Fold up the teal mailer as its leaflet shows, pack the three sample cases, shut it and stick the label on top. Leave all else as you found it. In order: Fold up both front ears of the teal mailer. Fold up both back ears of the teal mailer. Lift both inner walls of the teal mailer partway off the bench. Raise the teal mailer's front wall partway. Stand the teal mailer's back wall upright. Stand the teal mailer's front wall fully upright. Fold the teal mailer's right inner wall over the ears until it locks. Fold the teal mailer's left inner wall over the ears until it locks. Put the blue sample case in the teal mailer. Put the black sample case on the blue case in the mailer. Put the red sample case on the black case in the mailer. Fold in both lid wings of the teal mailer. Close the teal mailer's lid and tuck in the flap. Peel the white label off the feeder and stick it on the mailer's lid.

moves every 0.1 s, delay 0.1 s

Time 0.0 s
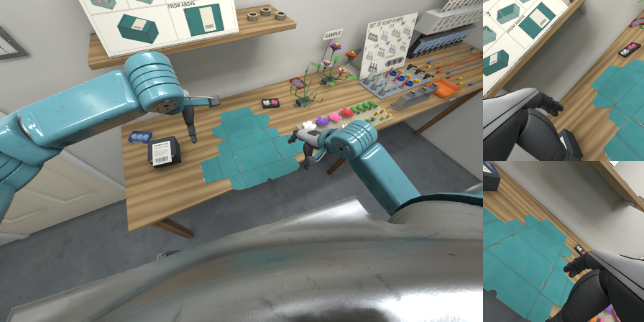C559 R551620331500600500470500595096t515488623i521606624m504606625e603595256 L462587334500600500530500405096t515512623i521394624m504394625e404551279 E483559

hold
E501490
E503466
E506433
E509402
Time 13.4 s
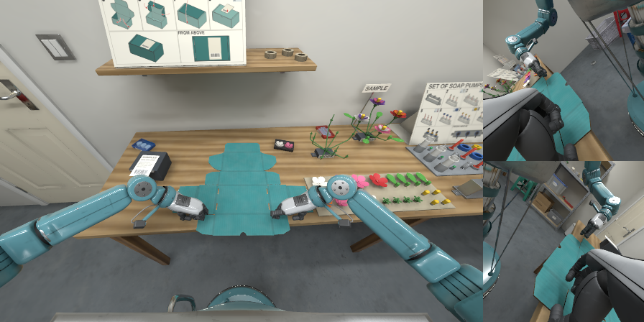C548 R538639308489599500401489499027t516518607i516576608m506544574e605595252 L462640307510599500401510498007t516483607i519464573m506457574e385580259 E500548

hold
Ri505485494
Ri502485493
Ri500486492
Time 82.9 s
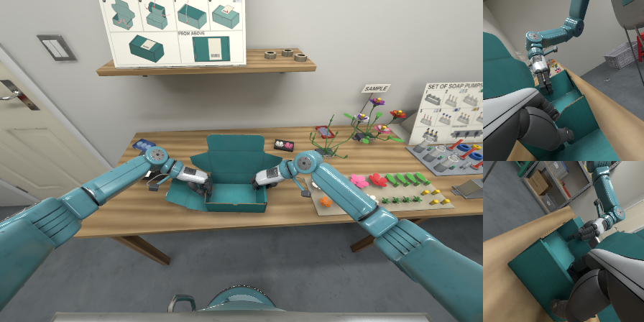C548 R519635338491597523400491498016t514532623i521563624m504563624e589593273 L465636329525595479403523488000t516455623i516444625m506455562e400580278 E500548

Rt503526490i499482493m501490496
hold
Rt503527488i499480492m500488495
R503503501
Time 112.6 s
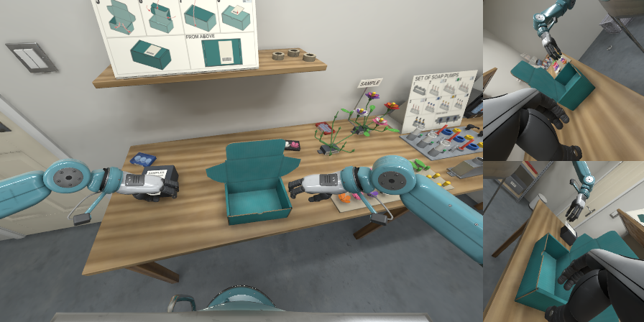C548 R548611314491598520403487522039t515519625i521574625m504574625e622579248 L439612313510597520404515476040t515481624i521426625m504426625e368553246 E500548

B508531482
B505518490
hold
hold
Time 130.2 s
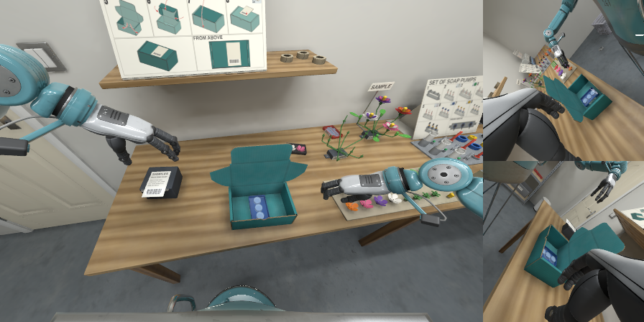C548 R572610313491598520403487521039t515519625i521574625m504574625e632563237 L446569314498599514402500482092t515507624i521400626m504400626e374547264 E500548

B505438556
B506437557
B506438556
B505443552
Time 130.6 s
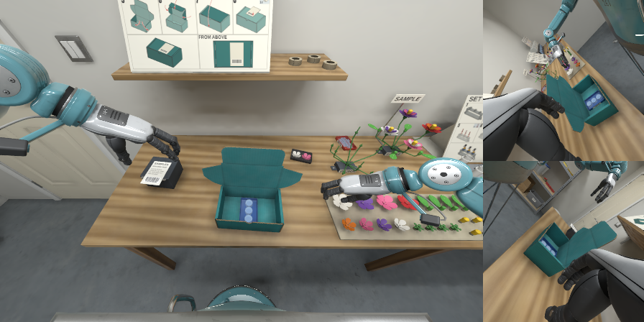C548 R572610313491598520403486521039t515519625i521574625m504574625e631563238 L446569314497599514402500482092t515507624i521400626m504400626e373547264 E500548

B504450545
B503460537
B502470528
B502482517
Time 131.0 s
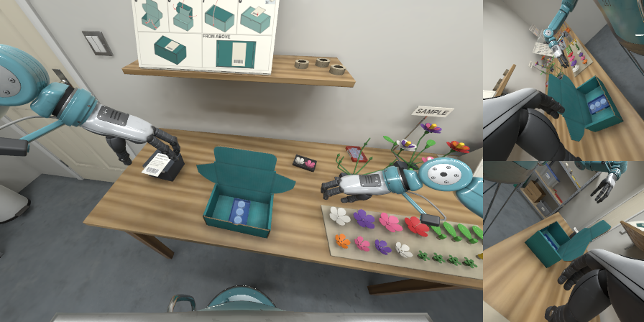C548 R572610313490598520403486521039t515519625i521574625m504574625e631563237 L446569314497599514402500482092t515507624i521400626m504400626e373547263 E500548

B501493507
hold
hold
hold
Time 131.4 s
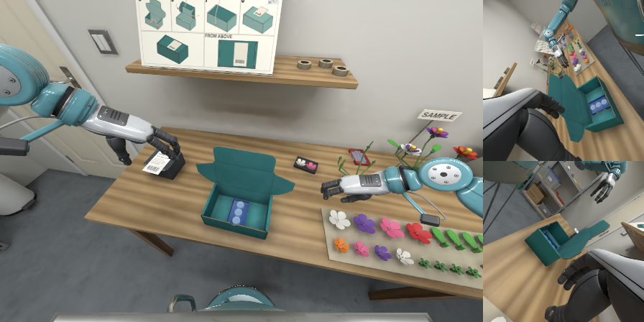C548 R572610313491598520403486521039t515519625i521574625m504574625e632563237 L446569314497599514402500482092t515507624i521400626m504400626e374547264 E500548

hold
hold
hold
R500502509499508500500t500497500i500503500m500503500
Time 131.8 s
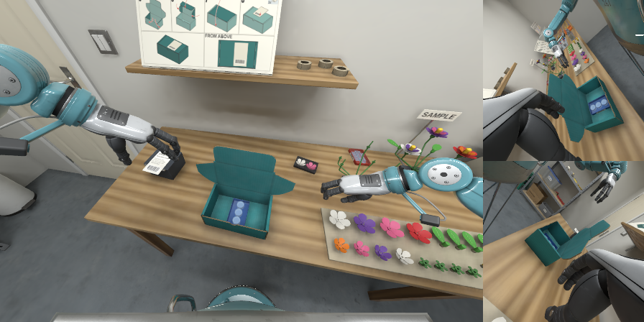C548 R572610313491598520403486521039t515519625i521574625m504574625e631563237 L446569314497599514402500482092t515507624i521400626m504400626e373547264 E500548

R501504518499516500500t500492500i500508500m500509500
R501505523499519500500t500486500i500513500m500514500
R500505523499519500500t500483500i500516500m500516500
R500505523498520499500t500482500i500517500m500517500
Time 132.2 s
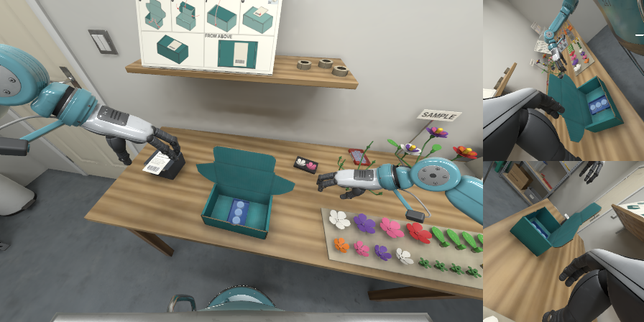C548 R572612321495598519411487544066t515506625i521587626m504588626e630567240 L446569314497599514402500482092t515507624i521400626m504400626e373547264 E500548

R500504523498520499500t500487500i500513500m500512500
R500504523499520500500
R501505522499520500500
R501505522499520499500
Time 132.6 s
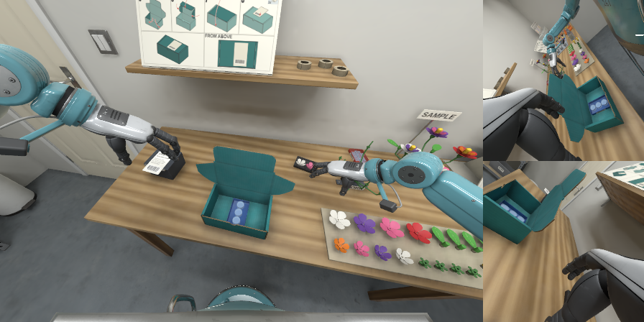C548 R572614330501599517427489568092t515493625i521601626m504600626e626573245 L446569314497599514402500482092t515507624i521400626m504400626e373547264 E500548

R501505523499519499500
R500505523499519500500
R500505523499520500500
R500505523498520499500
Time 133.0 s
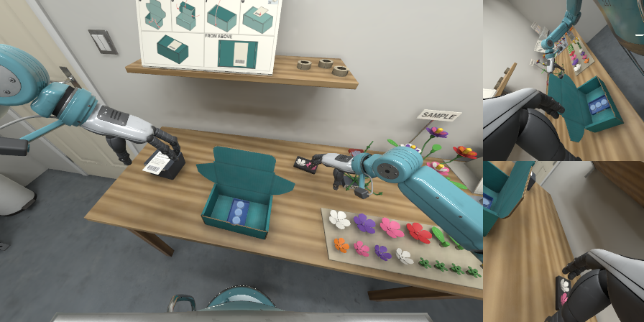C548 R573616340506599514449491586092t515493625i521601626m504600626e619581252 L446569314497599514402500482092t515507624i521400626m504400626e373547264 E500548

R501505523498519499500
R501504523499519499500
R501505522499519500500
R500505523499520500500
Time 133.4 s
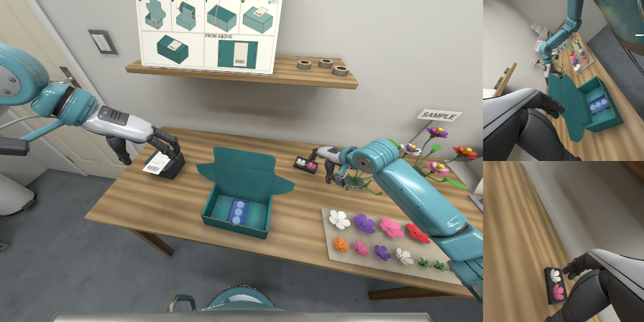C548 R573618349510599509475494597092t515493625i521601626m504600626e610587260 L446569314497599514402500482092t515507624i521400626m504400626e373547264 E500548

R500505523499520499500
R500505523499519499500
R501505523498519499500
R501505523498519499500
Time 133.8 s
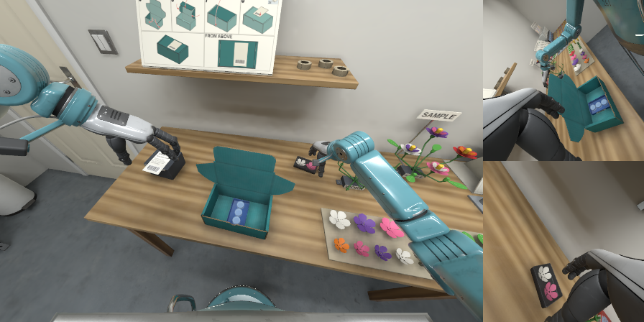C548 R574620359512599503503497600092t515493625i521601626m504600626e599590270 L446569314497599514402500482092t515507624i521400626m504400626e373547264 E500548

R501505523499519499500
R501505522499519499500
R501505522499520499500
R501505523499520499500
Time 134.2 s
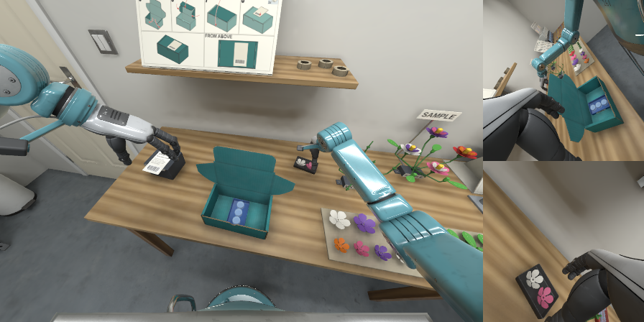C548 R574622368513599497531499595092t515493625i521601626m504600626e587588280 L446569314497599514402500482092t515507624i521400626m504400626e373547264 E500548

R501504522499518500500
R501502514499511500500
R500501505
hold
